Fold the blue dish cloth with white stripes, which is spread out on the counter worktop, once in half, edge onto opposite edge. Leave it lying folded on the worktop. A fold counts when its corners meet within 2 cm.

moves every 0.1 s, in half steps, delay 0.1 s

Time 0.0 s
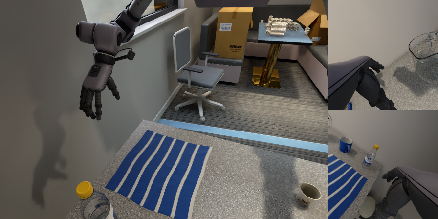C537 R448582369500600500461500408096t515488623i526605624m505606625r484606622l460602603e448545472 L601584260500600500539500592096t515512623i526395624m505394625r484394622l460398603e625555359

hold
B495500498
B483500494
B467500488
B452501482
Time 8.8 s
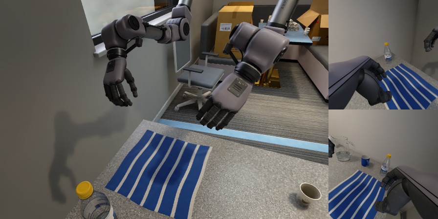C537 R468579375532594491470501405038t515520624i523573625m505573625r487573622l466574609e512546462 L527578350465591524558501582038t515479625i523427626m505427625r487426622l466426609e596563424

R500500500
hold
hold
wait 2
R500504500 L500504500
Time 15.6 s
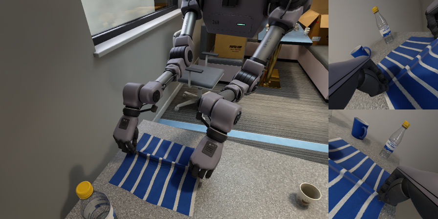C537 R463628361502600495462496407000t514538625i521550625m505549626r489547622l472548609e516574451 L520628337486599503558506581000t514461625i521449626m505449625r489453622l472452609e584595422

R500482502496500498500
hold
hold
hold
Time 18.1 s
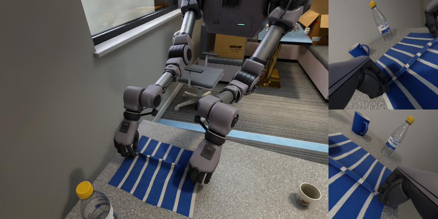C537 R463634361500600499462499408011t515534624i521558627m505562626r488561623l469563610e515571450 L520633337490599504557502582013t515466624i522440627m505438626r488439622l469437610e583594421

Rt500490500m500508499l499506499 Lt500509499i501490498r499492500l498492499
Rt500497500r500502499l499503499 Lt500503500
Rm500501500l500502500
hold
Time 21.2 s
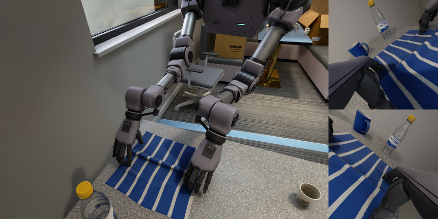C537 R464635363500600500462499408096t515489623i526604625m505604625r484605622l460601604e517575452 L522635339491600504557502582096t515509623i526396625m505395625r484395621l461400604e584596424

R503506506m500498501 L504504504t501501501
R503504506 L504504504
R503498506 L504496504
R504488504 L504488504m500502500
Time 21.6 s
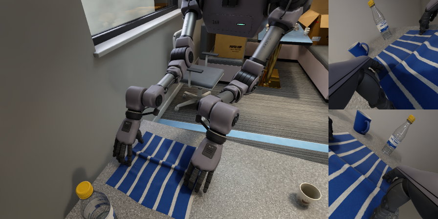C537 R464635364500600500462499408096t515489623i526604625m505605625r484605622l460601604e517575453 L522635339491600504557502582096t515511623i526396625m505396625r484395621l461400604e585596424

R502478500502500500500 L500478502
R500470498m500501500 L498470498m500498500
R498478498m500502499 L498478498m500497500
hold
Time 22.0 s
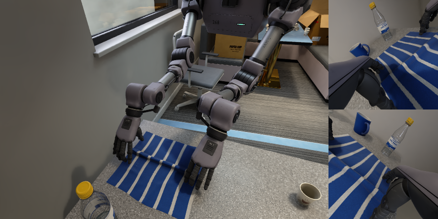C537 R464631364500600500462500408096t515489623i526604625m505602626r484605622l460601604e518576453 L522631340492600504557501582096t515511624i526396625m505398626r484395621l461400604e584596424

hold
Rm500501500
Rt500504501i500498500m500498500r500499500l500499501 Lt500499501i500504501m500501500r500502500l500502501
Rt500508501i500495501m500495500r500496500l501496502 L500502500t500495501i499507501m500504500r501506500l501505502
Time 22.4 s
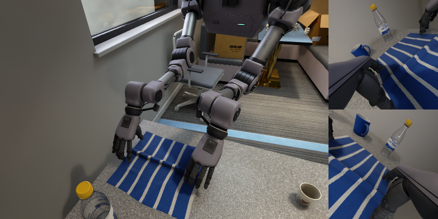C537 R464630364500600501462501408096t515489623i526604625m505604625r484605622l460601604e518576452 L522630340492600504557501582096t515511624i526396625m505395626r484395621l461400604e584596424

R500502500t500510501i499492500m500491500r501492500l501494503 L498504498t500492501i499510501m500508500r501509500l501507503
R500504498t500511501i499491500m500490500r501490500l501493503 Lt500490501i499510500m500510500r501510500l502507503
R500504498i499490500m500489500r501490500l501493503 L498502496t500490500i499510499m500511499r501510500l501506502
R498504498i499490500m500489500r501490500l502493503 L498504496i499509500m500511500r501510500l502507501
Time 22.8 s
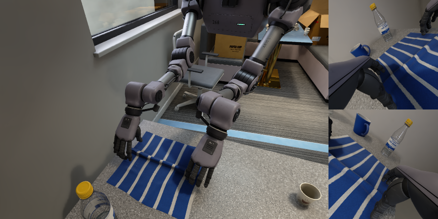C537 R464631364500600501462501408078t516501625i525594625m505594625r485595622l462594607e518575452 L522630340492600504557501582081t515502625i525409626m505405626r485406621l463410609e584595424

R498504500502500500500t499493499i499490500m500489500r501490500l502492502 L496504496i499509500m500510500r501511500l502509500
Rt499487498i499490500m500489500r501489500l502491501 L496504498t499498498i499510500m500510500r501511500l502510500
R500504498i500495500m500495500r501490500l502490500 L496504498t499495500i499511500m500511500r501511500l502508500
R500504498500500498500i500495500m500495500r500496500l501496500 L498504498t500492500i500504500m500510500r500505500l501504500
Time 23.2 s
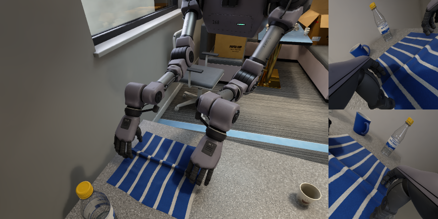C537 R464631364500600502462501408071t515494625i524581626m505580625r486582622l464583610e517575452 L521631339492600504557501582061t515495624i523421626m505418625r486420622l465422610e583595423

R500504498t500502501i500499500m500499500r500497500l501496500 L498504496t500490500i500504500m500505500r500505500l501503500
R498504500t500509502i500496500m500498500 Lt500489500m500503500l500501500
R500504500t500502500i500498500 L498504498502500498500t500499500i500503500
R500504500t500503499 L498504498t500494499i500505499m500503499
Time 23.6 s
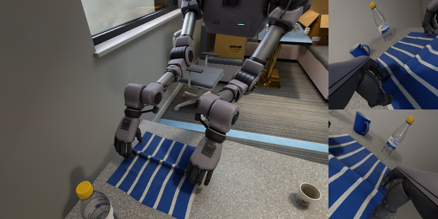C537 R464632364501600502462502408065t515497626i523577626m505578625r486578622l466578610e517574451 L521632338492600504557501582043t515484625i523426626m505426625r487426622l466426610e583595422

R500504498t500504499 L496504496t500498500i500500499m500501500
R500504498502500500500t500508499 L496502496t500498500i500499500
R500504498t500510500 L498504498t500494499i500502500m500501500
R498506498t500510500 L498508498t500499500i500499500m500499500
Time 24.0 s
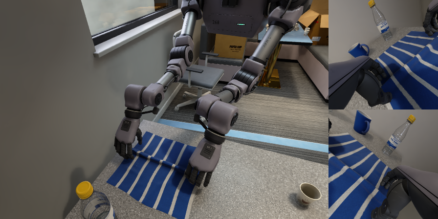C537 R464633364501600503462503408058t515504625i523577626m505577625r486578622l466577610e516573451 L520633338493600505557500582040t515482624i523427625m505427625r487426622l466426610e583594421

R500512500t500511500 L500512500t500499500i500499500m500499500
R500514502t500503500i500498500m500499500 L500514500
R500512502t501508499i500495499m500497499 L502512500
R500510502t500502500i500501500m500501500 L500508500
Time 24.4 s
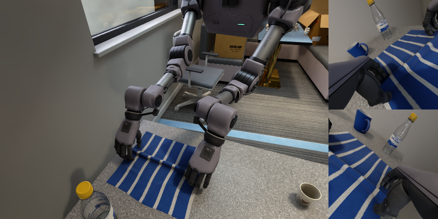C537 R464635363500600502462502408048t515513625i523576625m505576625r486578622l466577610e516573451 L520635337492600505557500582038t515480624i523427625m505427625r487426622l466426610e583594421

Rt500504500i500498500m500499500r500497500l500498500
Rt499500500i500503501m500502501r500499500l500500499
Ri500504501m500502501l500501500 Lm500498501
Rt500499500i501506501m500504501r500502500l500502500 Lt500502500i500497500m500495501r500498500l500498500
R502508504t500495500i501510500m500508500r499505500l499504500 Lt500507500i501494500m500491501r499494500l499495500
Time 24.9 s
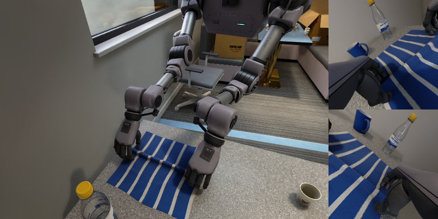C537 R463635363500600502462502408044t515517624i523574625m505576625r487576622l466578609e516573451 L520635337492600505557500582038t515480624i523427625m505428624r487426622l466426610e583594421

Rt500492500i501514500m500512500r499508500l498507500 Lt500511500i501491500m500486501r499492500l498492500
Rt500490500i502518499m500516500r499510500l498507501 Lt500511500m500486501
Rt500490500i502518499m500517500r499510500l498509499 Lt500508500m500489501
Ri501514498m500513499l499506499 Lt500505500m500492501
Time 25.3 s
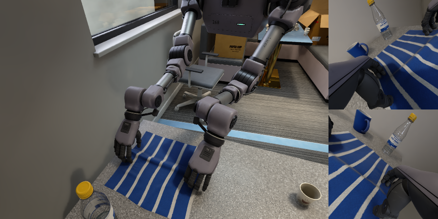C537 R463635363500600502462501408067t515508624i525591625m505589625r486586622l464586610e516572451 L520635337492600505557500582058t515490624i524418625m505417624r486418622l465418610e583594421

Ri500502500m500509500
Ri499494501 Lt500501500
Rt500502500i499495501m500502501l500501500 Lt500495500i500502500m500498501r500502500l500502500
Rt501507500i500495501m500497501r500498500l500499500 Lt500489500i500505500m500502501r500504500l501504500
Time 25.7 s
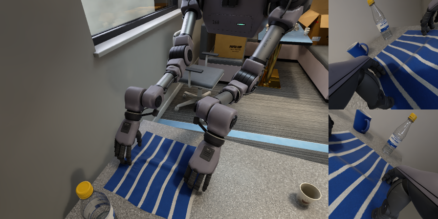C537 R463635363500600502462501408079t515503624i525595625m505598624r485591622l463590609e516573451 L520635337492600505557501582061t515492624i524418625m505415624r486418622l465417610e583594421

Rt501513500i500493501m500494501 Lt501483499i499507500m500504500
Rt500497500i500497500m500493501r500501500l500501500 Lt501485499i499507500m500505500r500504500l501504500
Ri500498500m500493501l500501500 Lt500492499m500506500r500505500l501505500
Rm500495501 Lt500498500i500503500m500505501r501506500l501506500
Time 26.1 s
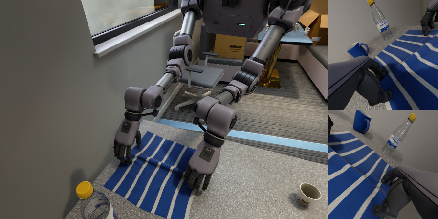C537 R463635363500600501462501408069t515508625i525591625m505594625r485590622l463590609e516572451 L520635337492600505557501582039t516476623i523425625m505419624r487423622l466423610e583594421

R504508504m500495501l500501500 Lt500502501i500502500m500505501r501506500l501505500
Ll501504500
Ri500501500 Li500501500m500503500r500504500l501503500
Li500501500l501503500
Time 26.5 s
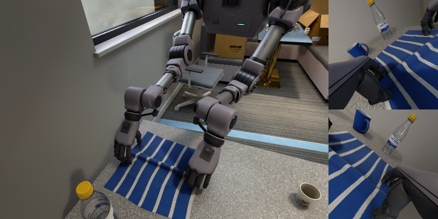C537 R463635362500600501462501408073t515503624i524591626m505590625r485591622l463591609e515572451 L520635337492600505557501582036t516477624i523428625m505424625r487429622l467429610e583594421

R504510504 Lm500502500r500502500
hold
R504508504m500499500 L504506504t499502500r500501500l500501500
R503504506 L504502504r500501500
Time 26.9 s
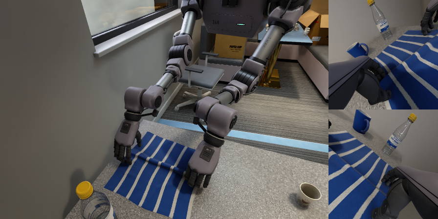C537 R463635362500600501462501408073t515502624i525591626m505590625r485591622l463590609e515572450 L520635337492600505557500582034t516476624i523429625m505426625r487432622l467431610e583594421

R503498506 L504496504
R504490504m500500501 L502488502
R502484502 L500482500
Rm500502500 Lt500504500i500495500m500498500r499491500l498492500
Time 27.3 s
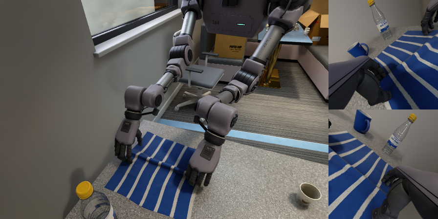C537 R464634363500600502462502408073t515502624i525591626m505590626r485591622l463590609e516572451 L520633338493600505557500582036t515478624i523429625m505426625r487433622l467432610e583594421

R500496500 L500494500t500508500i501492500m500494500l498489500
Lt500510500i501490500m500492500r499490500l497487500
Lr499492500
hold
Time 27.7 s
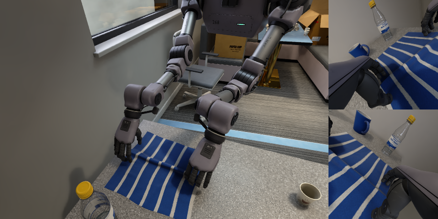C537 R464632363501600503462503408074t515502624i525591626m505591626r485591622l463590609e516572451 L520632337493600505557500582052t515486624i524420625m505419625r486422622l465419610e583594421

Rt500501500i500499500m500498500r500499500l500498501 L500502500t500495500i500502500m500502500r500503500l500500499
R500498498t500505500i500495500m500495500r500496500l501495501 L500510500502500500500t500493500i500505500m500505500l501504499
R498498498t500508500i499492500m500492500r501492500l502492501 L500516500504500498500l501507500
R498496496t500511500i499490500m500490500r501490500l502491500 L500516500t500496500i500505500m500504500r500504500l501505500
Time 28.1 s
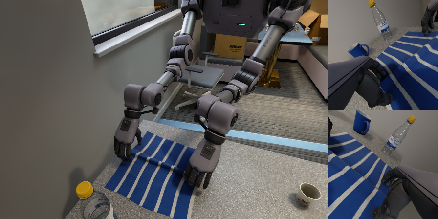C537 R464632363501600503462503408068t515505624i524588626m505588626r485589622l464586610e516572450 L520633338493600506557499582047t515483624i523422625m505421625r487423622l465420609e583594421

Rt500511500i499490500m500489500r501490500l502491500 L498510498t500497500i500505500m500504500l501505500
R498496496t500511500i499489500m500490500r501490500l501497500 L498508496t500501500i500501500m500501500r500503500
Rt500503500i500498500m500499500r501494500l501496500 L497506492t501496500i500501500m500501501r500504500l501504500
R498496498t500498500i500499500m500499500r500499499l500501500 L495504488t501490498i500504499m500501500l501504500
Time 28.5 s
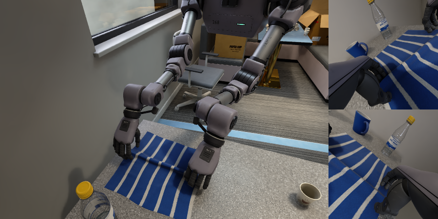C537 R463631362501600503462503408042t515518625i523575626m505575626r487576622l466578610e515571450 L520635337493600507557498582040t515481624i523425625m505426624r487427622l466426609e583593420

R498498498t500499500i500498500m500497500r500498499l501497500 L495504484t501483497i499508499m500502501
Ri500499500m500499500r500498500 L493504483t501485497i499508499m500502500r500503500l501503500
R498500498t501509499i500496499m500498499 L493502485t499508502i500498501m500498502r500497500l499497500
R500502498t500502500i500498500m500499500l500501500 L495502490m500496502r500495500
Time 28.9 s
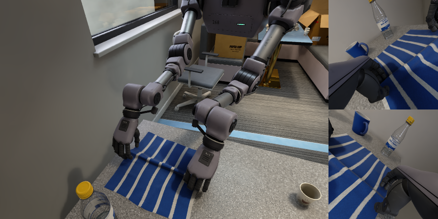C537 R463631362501600502462503408042t515517624i523575626m505574626r487573622l466575610e515570449 L519635333493600507557498582018t516465622i522433624m505431624r487431621l467430609e582592417

R500500498t500501500i500499500m500499500l500499500 L499502494m500495502
Rt500505499i500497500m500497500 L500502498i500498500m500495502r500499500
R500500500t500501500i500501500m500499500 Lm500495502
Rt500499500i500501500 Lm500495502
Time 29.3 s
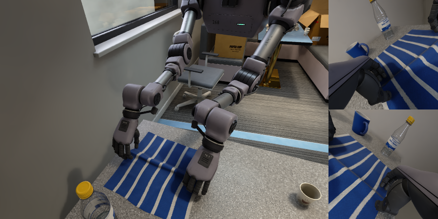C537 R463631361501600503462503408034t515523624i523571625m505572625r487573622l466574610e514570449 L518635332493600507557498582036t515479625i523428625m505429625r487426622l466426609e581591415

Rm500501500 Lm500495502
L500500500m500495502
Lm500495502
hold
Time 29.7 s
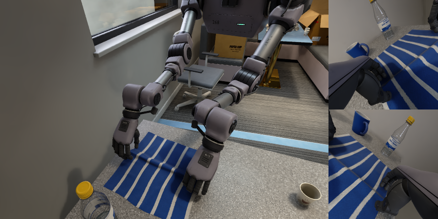C537 R463631361501600503462503408037t515521624i523573625m505573625r487573622l466574610e514569449 L518634332493600507557498582038t515479625i523427625m505427626r487427622l466426609e581591415

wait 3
R500502496 L500498502500500500500
R499506494 L500494502498500500500m500498500
R497508492498502500500 L500494498m500499500
R496512496 L498498496m500502499
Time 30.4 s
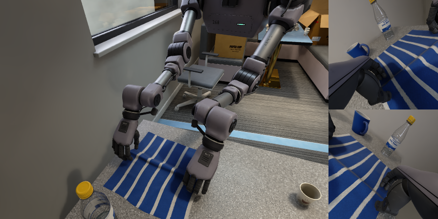C537 R463632360501600503462503408037t515521624i523573625m505573625r487573622l466574610e514568448 L518634332493600506557499582039t515479625i523427625m505424626r487427622l466426609e581591415

R498512496 L500504496m500503499
R500512498 L500506498
R500512500 L500508500
R500510502 L500508500
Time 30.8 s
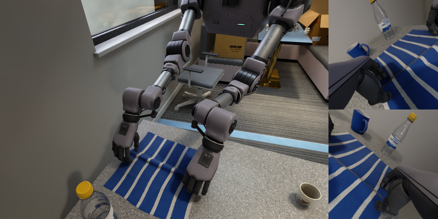C537 R462634360501600502461502408037t515521624i523573625m505573625r487573622l466574610e512566447 L518634332493600506557499582038t515479625i523427625m505427625r487427622l466426609e581590415

L500508500
hold
hold
R502504504t500501500i500499500m500499500r500498500 L503506506t501497500i500501500m500500501r500502500l500502500
R503504506t500505500i500496500m500496500r500495500l501496500 L503506508t500494500i500504500m500503501r500505500l501505500
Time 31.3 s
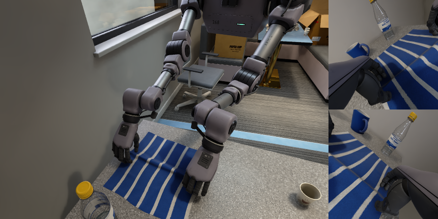C537 R462635359501600501461501408037t515521624i523573625m505572625r487573622l466574610e512565447 L518635331493600506557499582037t515479625i523427625m505428624r487427622l466426609e581590415

R505504508502500498500r500495500 L503506510t500494500m500504501
R505504508t500504500i500496500m500496500r500494500 L503506510t500494499i500504500m500504500r500505500l501505500
R505504508t500504500i500496500m500496500r500494500l501495500 L505506510504500498500t500494499i500504500m500504500r500505500l501505500
R505504508i500496500m500496500r500494500l501495500 L505506510t500495500i500504500m500504500r500505500l501505500
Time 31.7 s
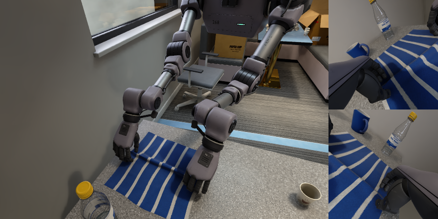C537 R463635360501600502461502408029t515525624i522569625m505568625r487567622l467570610e513567448 L518635332493600505557500582027t515473625i522431625m505432625r487432622l467431609e581591416

R505504506t500503500i500496500m500496500r501494500l501494500 L505506510i500504500m500504501r500505500l501505500
R505504506t500504500i500496500m500496500r501494500l501493499 L503506510t500497500i500504500m500503501r500505500l501505500
R505504508i500496500m500496500r501494500l501493499 L503506510t500496500i500504500m500503501r500505500l501505500
R505504508t500504500i500496500m500496500r501494500l501494500 L503506510t500496500i500505500m500504501r500505500l501505500
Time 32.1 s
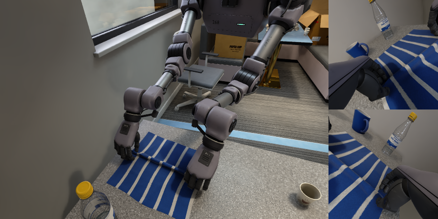C537 R463635361501600502461502408020t515529624i522564625m505563625r488560622l469563610e514569449 L519635334493600507557498582017t515468624i522436625m505437625r488438622l469438609e582592417

R505504508t500504500i500496500m500496500r501494500l501496500 L503506510t500496500i500505500m500504501r500505500l501505500
R505504508t500504500i500496500m500496500r501494500l501496500 L503506510t500495500i500505500m500504501r500505500l501505500
R505504508t500504500i500496500m500496500r501494499l501495500 L505506510t500495500i500505500m500504501r500505500l501505500
R505504506t500504500i500496500m500496500r500495499 L505506510t500495500i500505500m500504500r500505500l501505500
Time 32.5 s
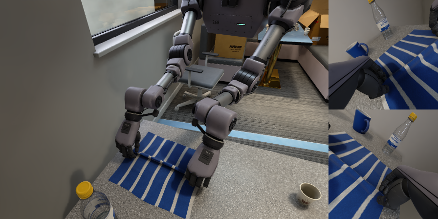C537 R464635362501600502461502408010t515534624i522559625m505558625r489552622l470556609e515572450 L519635335493600507557498582006t515463624i521442625m505443625r488445622l470444609e582592418

Rt500504500i500496500m500496500l501495500 Lt500495500i500505500m500505500r500505500l501505500
R502504504t500504500i500496500m500496500l501495500 Lt500494500i499506500m500505500r500505500l501504500
Rt500505500i500496500m500496500 Lt500493499i499506499m500500501
Rt500505500i500495500m500495500 Lt501495498i500504499m500501499
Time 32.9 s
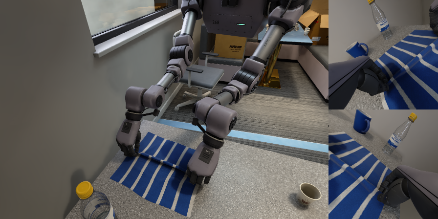C537 R464635363501600502461502408001t515538624i521555625m505554625r489547621l471550610e516573451 L519634335493600506557498582000t515461626i521447626m505447626r489451622l471450610e582593419

Rt500506500i499494500m500495500 Lt501487495i499507497m500505498r500501500
R502506504t500504499i499493498m500494499 Lt502480493i499511496m500507498
Rt500509497i500495498m500497498 Lt503476491i499513495m500507497
Rt501518494i499492497m500495497
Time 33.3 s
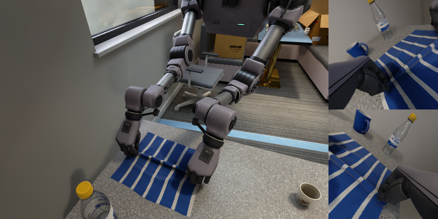C537 R464634363501600502461502408000t515537626i521551626m505551626r489547621l472548609e516573451 L519635335493600507557498582000t515461625i521447626m505448626r489453622l472451609e582593419

Rt502525491i499490496m500494496 Lt503477492
Rt502525491m500493497
Lm500507497
hold
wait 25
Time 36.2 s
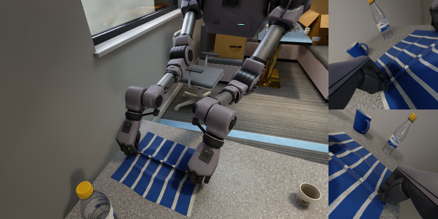C537 R464635363501600502461502408000t513539625i521549625m505551626r489547621l472548609e516573451 L519634336493600507557498582000t514459626i521446627m505447626r489453622l472451609e582593419

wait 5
R502494504498498498500 L504496504500500504500
R502476504494498496500 L504478504499500508500
R500450502488498495500 L504452500497502512500
R496434498485498493500 L500434496497502516500
R498452498488498495500 L500452498497502512500
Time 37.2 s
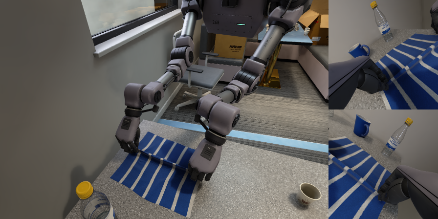C537 R465630363503600498462499408000t513539625i521549625m505551626r489547621l472548609e517575452 L520630336489599506558502582000t515459626i521446627m505447626r489453622l472451609e583594420

hold
R502500502 L500500502
hold
hold
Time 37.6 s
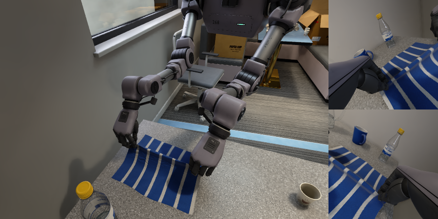C537 R465624363505600493463496407000t513539625i521549625m505551626r489547621l472548609e518577454 L520624336484599505558506581000t515459626i521446627m505447626r489453622l472451609e584594420

hold
hold
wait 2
R497516494 L497514492
R493530487 L495530486
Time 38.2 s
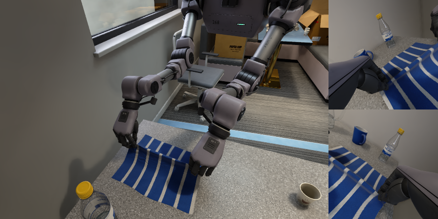C537 R465624363506600493463496407000t513539625i521549625m505551626r489547621l472548609e518577454 L519624336484599505558506581000t514459626i521446627m505447626r489453622l472451609e584594420

R491536485 L493536483
R491534487 L493536485
R495532492 L495530490
R497524494 L498524496
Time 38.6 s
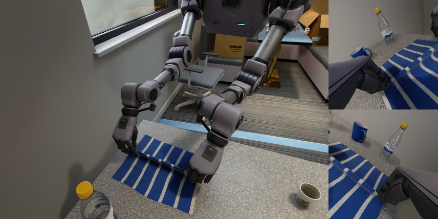C537 R463630360506600493463496407000t513539625i521549625m505551626r489547621l472548609e514573452 L518630333484599505558506581000t515459626i521446627m505447626r489453622l472451609e584593417

R502514502 L502514502500500498500
R505506510502502500500 L505508510500500496500
R511504517504502502500 L508504519500498496500
R512502521506500502500 L512502525502498496500
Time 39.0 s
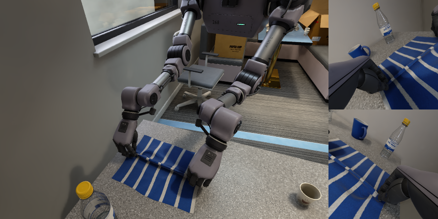C537 R463634361506600494462496408000t513539625i521549625m505551626r489547621l472548609e514573452 L518633333485599505558505581000t515459626i521446627m505447626r489453622l472451609e584593417

R514502525 L512500525502500496500
R510500523504500502500 L510500521500500496500
R508500519 L509500517500500496500
R507500513 L507500513
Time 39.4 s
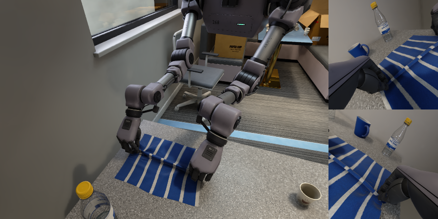C537 R465634365504600496462498408000t513539625i521549625m505551626r489547621l472548609e518578455 L520634338487599505558503582000t515459626i521446627m505447626r489453622l472451609e585595422

R503502506502500500500 L503502506
hold
L500500500
hold
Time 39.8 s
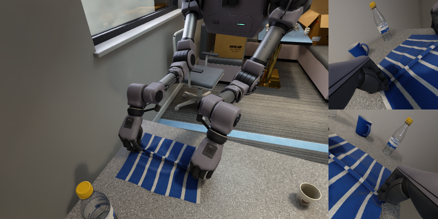C537 R466634367503600498462499408000t513539625i521549625m505551626r489547621l472548609e520580455 L521634339489599506558502582000t515459626i521446627m505447626r489453622l472451609e585596423

Rt504522492 Lt503479492i499514495m500507497
Rt503512496i500501500m500501499r499507502l499506501 Lt502489496i500505498m500499499r499493501l499494501
Rt502493499i501514502m500510499r498517502l496520501 Lt501509499i501489500m500486500r498480502l496481502
Rt502479499i502525501m500522501r498527501l494527500 Lt501519499i502479499m500480500r497471501l495474500
Rt502476499i502525500m500525500 Lt500525499i502480499m500484499r498481499l496481499
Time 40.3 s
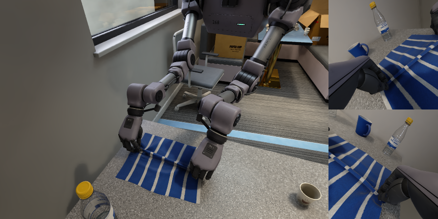C537 R466634367504600498462499408000t513539625i521552626m505554625r489555623l470556610e520580455 L521634340489599506558502582000t515459625i521444627m505443626r489445623l470444611e585596423

Rt500483499m500516499r499509499l498510499 Li501486499m500488499r499492498l498491499
Rt500494500i501508498m500506499r500505499l499504499 Lr500496499l499495499
Ri500502499 Lt500503500
hold
